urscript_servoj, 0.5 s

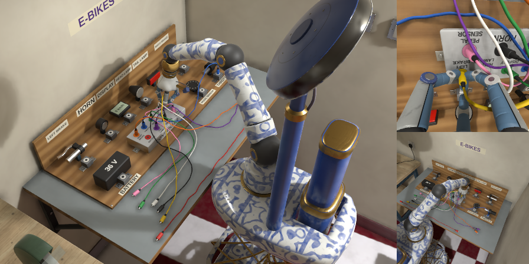R joints 31 42 18 80 -3 57 -76, 594 -140 66, 9 15 -98, 49 85 17, 7, tips 0 -13 144, 7 7 144, -8 7 144. Torso joints 506. Base. Camera -315 997 1387, 38 -58 -72, -84 -54 -1
servoj([0.5374, 0.7360, 0.3213, 1.3963, -0.0528, 0.9957, -1.3180])
rq_move(243)
set_thumb([0.000, -0.013, 0.144])
set_index([0.007, 0.007, 0.144])
set_middle([-0.008, 0.007, 0.144])
set_torso([0.506])
set_base([0.000, 0.000, 0.0000])

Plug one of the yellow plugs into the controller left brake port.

servoj([0.5440, 0.7351, 0.3253, 1.3950, -0.0472, 1.0069, -1.3248])
rq_move(255)
set_thumb([0.000, -0.004, 0.140])
set_index([-0.005, -0.002, 0.136])
set_middle([0.004, -0.002, 0.136])
set_torso([0.504])
set_base([0.000, 0.000, 0.0003])
